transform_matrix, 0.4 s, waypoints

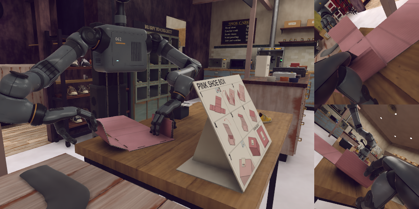R 470 -429 880, 7 52 -85, 10 85 52, 55, tips 17 13 123, 27 84 125, 6 85 124, -16 83 121. L 475 -57 820, 0 2 -100, 13 99 2, 96, tips 17 13 122, 29 -107 123, 6 -107 124, -18 -107 121. Base. Camera 1129 -696 1119, -72 66 -20, 67 74 1
right matrix: -0.992 0.101 0.074 0.470 0.125 0.847 0.517 -0.429 -0.010 0.522 -0.853 0.880; gripper: 0.055; thumb: 0.017 0.013 0.123; index: 0.027 0.084 0.125; middle: 0.006 0.085 0.124; ring: -0.016 0.083 0.121
left matrix: -0.991 0.131 0.003 0.475 0.131 0.991 0.019 -0.057 0.000 0.019 -1.000 0.820; gripper: 0.096; thumb: 0.017 0.013 0.122; index: 0.029 -0.107 0.123; middle: 0.006 -0.107 0.124; ring: -0.018 -0.107 0.121
base: 0.000 0.000 0.000

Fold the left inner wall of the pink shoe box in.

right matrix: -0.992 0.093 0.084 0.476 0.125 0.788 0.603 -0.391 -0.010 0.608 -0.794 0.874; gripper: 0.056; thumb: 0.017 0.010 0.123; index: 0.027 0.083 0.125; middle: 0.006 0.083 0.124
left matrix: -0.991 0.131 -0.008 0.474 0.131 0.991 0.038 -0.057 0.013 0.036 -0.999 0.813; middle: 0.006 -0.109 0.126
base: 0.000 0.000 -0.001
